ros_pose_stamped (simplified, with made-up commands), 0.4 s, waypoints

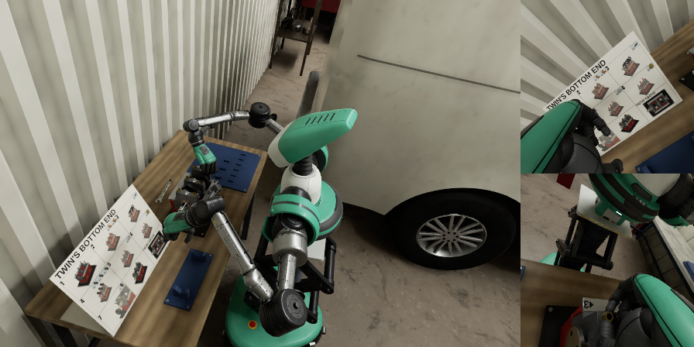R 448 -114 178, 0 0 -100, -88 48 0, 3, tips 17 33 106, 18 58 108, 6 44 74, -10 41 66, -21 39 60. L 381 340 281, 0 1 -100, -100 1 0, 22, tips 15 -21 124, 15 -72 125, 6 -43 74, -10 -40 66, -21 -39 60. Base. Camera 95 935 1112, 9 -77 -63, -96 -23 14
right_pose: {position: {x: 0.4478, y: -0.1143, z: 0.1775}, orientation: {x: 0.511, y: -0.859, z: 0.002, w: 0.000}}
right_gripper: {position: 0.0030}
right_thumb: {thumb_x: 0.0173, thumb_y: 0.0328, thumb_z: 0.1060}
right_index: {index_x: 0.0185, index_y: 0.0581, index_z: 0.1078}
right_middle: {middle_x: 0.0062, middle_y: 0.0437, middle_z: 0.0738}
right_ring: {ring_x: -0.0097, ring_y: 0.0407, ring_z: 0.0661}
right_little: {little_x: -0.0210, little_y: 0.0387, little_z: 0.0598}
left_pose: {position: {x: 0.3808, y: 0.3404, z: 0.2814}, orientation: {x: -0.703, y: 0.711, z: 0.004, w: 0.001}}
left_gripper: {position: 0.0222}
left_thumb: {thumb_x: 0.0154, thumb_y: -0.0207, thumb_z: 0.1238}
left_index: {index_x: 0.0153, index_y: -0.0725, index_z: 0.1252}
left_middle: {middle_x: 0.0062, middle_y: -0.0434, middle_z: 0.0741}
left_ring: {ring_x: -0.0100, ring_y: -0.0398, ring_z: 0.0660}
left_little: {little_x: -0.0213, little_y: -0.0388, little_z: 0.0598}
base: {forward: 0.0000, left: 0.0000, turn_left: 0.000}

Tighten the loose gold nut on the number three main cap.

right_pose: {position: {x: 0.4496, y: -0.1169, z: 0.1778}, orientation: {x: 0.081, y: -0.997, z: 0.004, w: -0.002}}
right_gripper: {position: 0.0000}
right_thumb: {thumb_x: 0.0192, thumb_y: 0.0498, thumb_z: 0.0975}
right_index: {index_x: 0.0214, index_y: 0.0430, index_z: 0.0988}
right_middle: {middle_x: 0.0062, middle_y: 0.0438, middle_z: 0.0686}
right_ring: {ring_x: -0.0097, ring_y: 0.0406, ring_z: 0.0619}
right_little: {little_x: -0.0201, little_y: 0.0392, little_z: 0.0559}
left_pose: {position: {x: 0.3806, y: 0.3398, z: 0.2816}, orientation: {x: -0.703, y: 0.711, z: 0.004, w: 0.001}}
left_thumb: {thumb_x: 0.0155, thumb_y: -0.0207, thumb_z: 0.1238}
left_index: {index_x: 0.0152, index_y: -0.0729, index_z: 0.1251}
left_middle: {middle_x: 0.0060, middle_y: -0.0436, middle_z: 0.0734}
left_ring: {ring_x: -0.0100, ring_y: -0.0397, ring_z: 0.0660}
left_little: {little_x: -0.0210, little_y: -0.0388, little_z: 0.0599}
base: {forward: -0.0001, left: 0.0000, turn_left: 0.000}
